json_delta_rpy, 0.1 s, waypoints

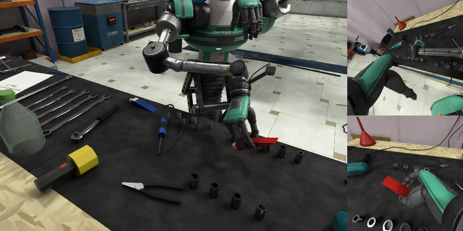R 657 -135 88, 44 33 -83, 61 -80 0, 26, tips 15 27 124, 23 68 125, 6 67 125, -10 41 56, -22 41 51. L 358 -69 332, 0 0 -100, -100 0 0, 96, tips 15 12 123, 21 -106 124, 4 -106 125, -13 -107 122, -28 -104 102. Camera 1126 -479 508, -83 19 -53, 22 98 1

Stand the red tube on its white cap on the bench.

{"right": {"position": {"x": 7.9, "y": 2.0, "z": 11.0}, "rotation": {"roll": 9.5, "pitch": -12.1, "yaw": 7.4}, "grip": 0.13, "thumb": {"thumb_x": 0.8, "thumb_y": 9.6, "thumb_z": -2.5}, "index": {"index_x": -0.4, "index_y": -3.5, "index_z": -0.6}, "middle": {"middle_x": -0.3, "middle_y": -5.3, "middle_z": -1.7}, "ring": {"ring_x": 0.0, "ring_y": 1.0, "ring_z": -0.5}, "little": {"little_x": 0.3, "little_y": 0.4, "little_z": 0.0}}, "left": {"position": {"x": -0.4, "y": 0.0, "z": 0.5}}}
